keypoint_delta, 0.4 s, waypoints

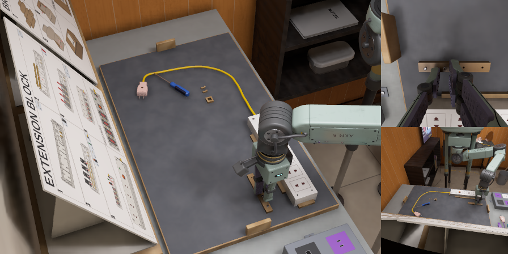R 153 1077 714, 0 100 0, -34 0 94, 14. Base. Camera 1124, -2 76 65, 100 2 0

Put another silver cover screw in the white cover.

R500503500495500513504500487 B500500500
